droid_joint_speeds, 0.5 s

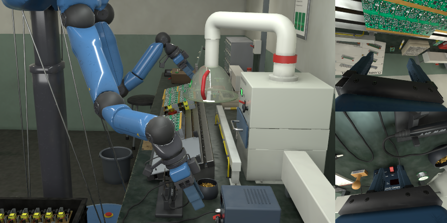R joints 56 37 61 22 -83 -56, 500 -688 75, 46 0 -89, 0 100 0, 36. L joints 14 5 138 0 -102 -14, 502 323 237, 64 16 -75, -6 98 16, 94. Torso joints 616. Base. Camera 452 -1659 608, -3 96 -28, 100 4 0

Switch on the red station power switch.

[0.00, 0.00, -0.01, 0.00, 0.00, 0.00, 0.62, 0.00, 0.00, 0.00, 0.00, 0.00, 0.00, 0.00, -0.014, 0.000, 0.000, 0.000]
